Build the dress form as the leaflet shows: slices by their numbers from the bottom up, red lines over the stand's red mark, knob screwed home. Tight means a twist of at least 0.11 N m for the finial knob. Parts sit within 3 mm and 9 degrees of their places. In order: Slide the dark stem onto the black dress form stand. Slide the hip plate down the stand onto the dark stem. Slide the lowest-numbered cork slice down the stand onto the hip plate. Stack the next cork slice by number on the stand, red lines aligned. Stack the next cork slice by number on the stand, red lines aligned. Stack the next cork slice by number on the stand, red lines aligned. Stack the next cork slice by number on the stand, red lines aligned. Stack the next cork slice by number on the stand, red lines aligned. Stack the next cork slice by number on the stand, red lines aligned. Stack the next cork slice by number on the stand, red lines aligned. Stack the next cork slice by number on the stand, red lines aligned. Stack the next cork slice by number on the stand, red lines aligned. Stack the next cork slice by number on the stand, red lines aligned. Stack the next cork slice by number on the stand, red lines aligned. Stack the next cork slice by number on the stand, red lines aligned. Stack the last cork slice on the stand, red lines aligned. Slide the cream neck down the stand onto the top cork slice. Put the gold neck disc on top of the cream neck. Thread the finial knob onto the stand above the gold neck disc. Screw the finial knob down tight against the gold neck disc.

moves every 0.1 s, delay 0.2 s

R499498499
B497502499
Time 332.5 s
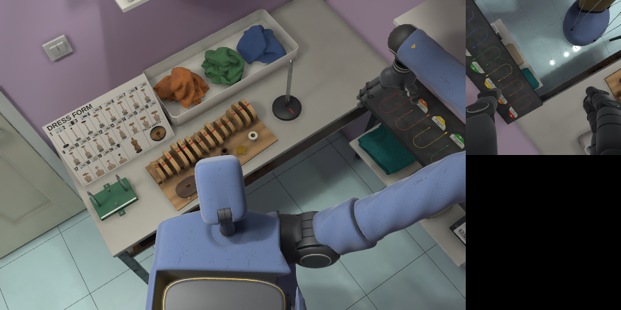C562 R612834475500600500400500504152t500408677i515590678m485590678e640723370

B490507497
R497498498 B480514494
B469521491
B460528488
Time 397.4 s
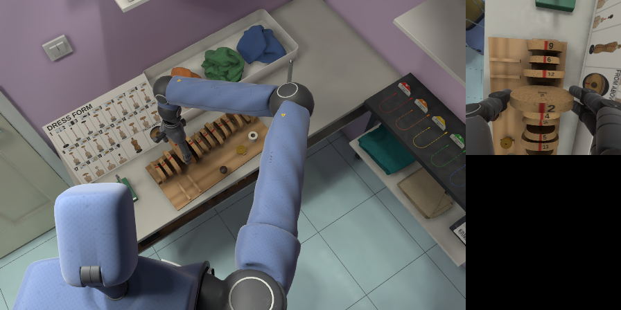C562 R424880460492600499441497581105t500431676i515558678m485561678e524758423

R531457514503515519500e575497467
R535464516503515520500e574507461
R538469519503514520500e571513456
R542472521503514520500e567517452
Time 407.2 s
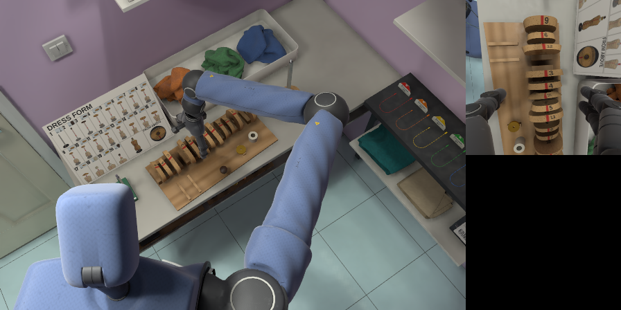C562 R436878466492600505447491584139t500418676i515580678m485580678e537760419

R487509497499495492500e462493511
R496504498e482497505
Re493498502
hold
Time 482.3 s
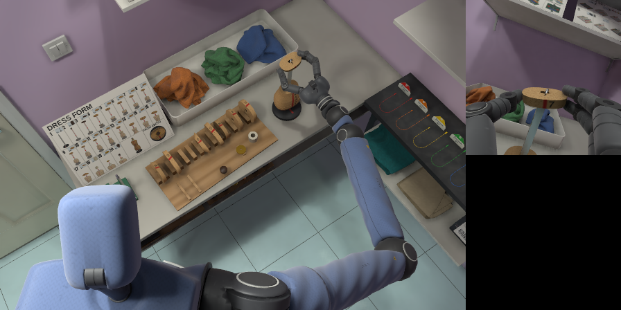C562 R534835517446495584582475552072t500452676i515544678m485548678e592824334

R499496499495500507500
R499496499495500507500e499500502
R499496500495500507500e500499502
R499497500496500506500
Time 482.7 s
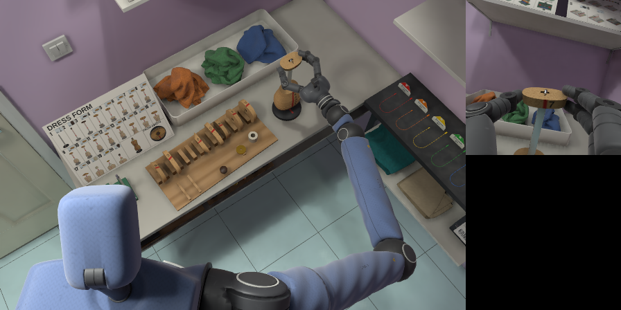C562 R534834517446496584584486553072t500452676i515544678m485548678e591825334

R499497499497500504500
hold
hold
hold
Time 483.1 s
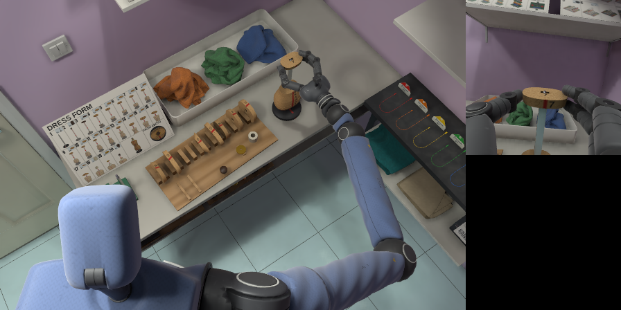C562 R534834517446497584584495553072t500452676i515544678m485549678e591825334

R498499499500500500500
hold
R498500499
R498501499
R498503499
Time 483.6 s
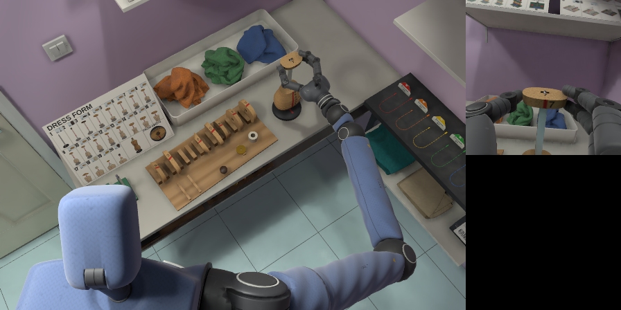C562 R534834517446497584584496553072t500452676i515544678m485549678e591825334

R499503499
R499502499
hold
hold
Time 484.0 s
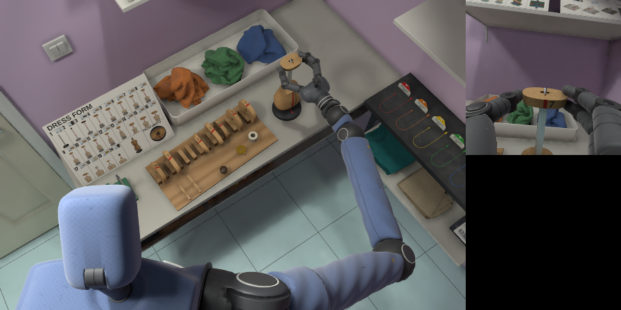C562 R534836517446497584584496553072t500452676i515544678m485549678e591825334

hold
R498505499
R498515499
R498531499
R499544500
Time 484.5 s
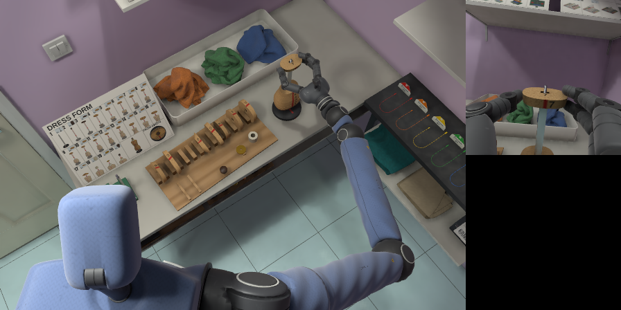C562 R534838517446497584584496553072t500452676i515544678m485549678e590826334

R499551500e484513507
R499551499e483512508
R499545499e484511508
R499534499t500507499i500499500m500491499e486509508
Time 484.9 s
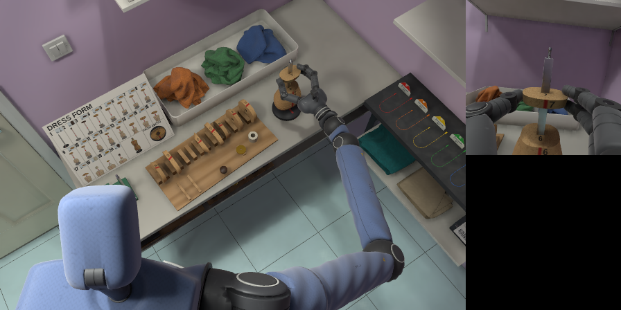C562 R534856517446497584584496554071t500452676i515544678m485549678e585831335

R499520499
R499509499
R499502499
R499500499
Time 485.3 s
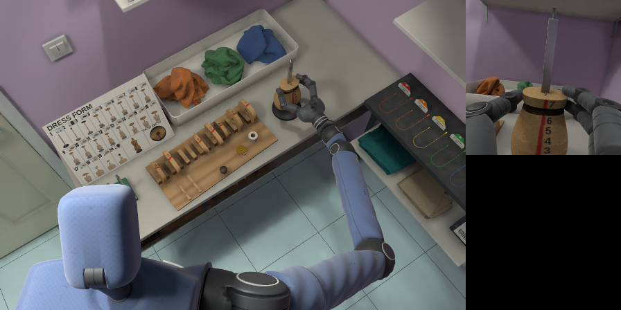C562 R534869517446496584584495554071t500453676i515544678m485549678e580834337

hold
hold
R499499498t500505500m500494500
R500500497t500502500m500498500
